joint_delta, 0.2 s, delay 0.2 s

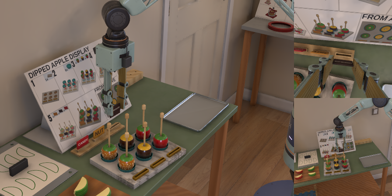R joints -18 43 84 0 53 50, 871 269 109, 1 1 -100, -54 -84 -1, 55. Torso joints 39. Base. Camera 687 1727 918, 4 -88 -47, -100 -6 3

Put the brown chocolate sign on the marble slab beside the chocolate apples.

R476462467521591528485 B500500500
